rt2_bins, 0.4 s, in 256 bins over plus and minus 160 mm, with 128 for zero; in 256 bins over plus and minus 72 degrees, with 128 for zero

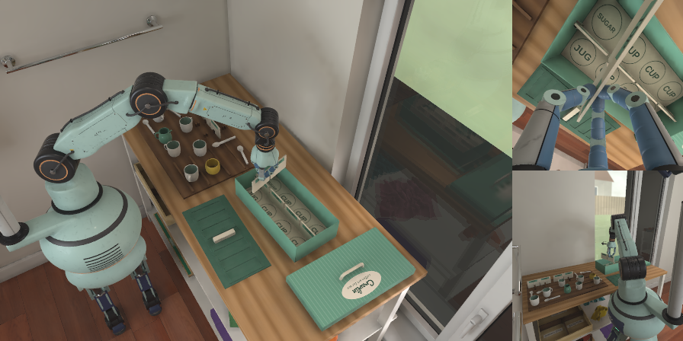R -287 -581 167, 8 -1 -100, -96 -27 -7, 1, tips 0 -11 146, 6 4 146, -6 5 145. Base. Camera -1138 -50 1274, 58 -34 -73, -51 -86 0

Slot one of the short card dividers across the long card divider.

0 127 128 123 128 128 128 255 128 128 128 128 128 128 128 128 128 128 128 128
